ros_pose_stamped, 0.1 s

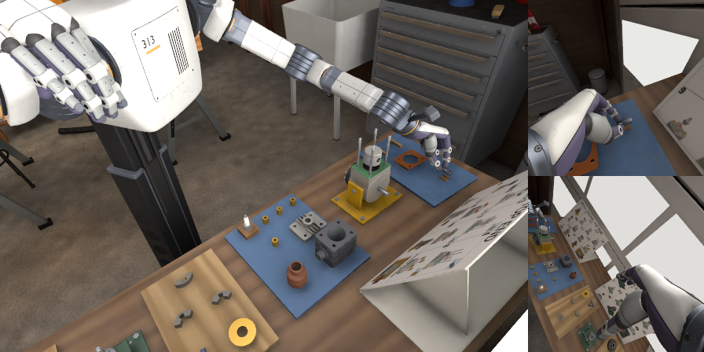R 293 -345 494, 0 0 -100, 100 0 0, 96, tips 15 -12 123, 21 106 124, 4 106 125, -13 107 122, -28 104 102. L 748 215 44, 42 -28 -87, -56 -83 0, 0, tips 15 -36 124, 16 -58 125, 7 -44 65, -10 -41 58, -22 -41 53. Base. Camera 659 -577 668, -37 65 -67, 91 41 -10
right_pose: {position: {x: 0.2927, y: -0.3445, z: 0.4943}, orientation: {x: 0.707, y: 0.707, z: 0.000, w: 0.001}}
right_gripper: {position: 0.0960}
right_thumb: {thumb_x: 0.0150, thumb_y: -0.0120, thumb_z: 0.1231}
right_index: {index_x: 0.0211, index_y: 0.1056, index_z: 0.1242}
right_middle: {middle_x: 0.0040, middle_y: 0.1063, middle_z: 0.1253}
right_ring: {ring_x: -0.0125, ring_y: 0.1067, ring_z: 0.1216}
right_little: {little_x: -0.0281, little_y: 0.1044, little_z: 0.1022}
left_pose: {position: {x: 0.7485, y: 0.2152, z: 0.0436}, orientation: {x: 0.923, y: -0.283, z: 0.248, w: 0.076}}
left_gripper: {position: 0.0000}
left_thumb: {thumb_x: 0.0150, thumb_y: -0.0361, thumb_z: 0.1242}
left_index: {index_x: 0.0159, index_y: -0.0576, index_z: 0.1252}
left_middle: {middle_x: 0.0067, middle_y: -0.0444, middle_z: 0.0647}
left_ring: {ring_x: -0.0100, ring_y: -0.0413, ring_z: 0.0578}
left_little: {little_x: -0.0216, little_y: -0.0411, little_z: 0.0525}
base: {forward: 0.0000, left: 0.0000, turn_left: 0.000}

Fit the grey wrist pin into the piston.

right_pose: {position: {x: 0.2923, y: -0.3443, z: 0.4945}, orientation: {x: 0.707, y: 0.707, z: 0.000, w: 0.001}}
left_pose: {position: {x: 0.7213, y: 0.2315, z: 0.0764}, orientation: {x: 0.923, y: -0.284, z: 0.248, w: 0.076}}
left_gripper: {position: 0.0002}
left_thumb: {thumb_x: 0.0161, thumb_y: -0.0423, thumb_z: 0.1216}
left_index: {index_x: 0.0168, index_y: -0.0516, index_z: 0.1229}
left_middle: {middle_x: 0.0067, middle_y: -0.0448, middle_z: 0.0645}
left_ring: {ring_x: -0.0101, ring_y: -0.0413, ring_z: 0.0578}
left_little: {little_x: -0.0213, little_y: -0.0410, little_z: 0.0525}
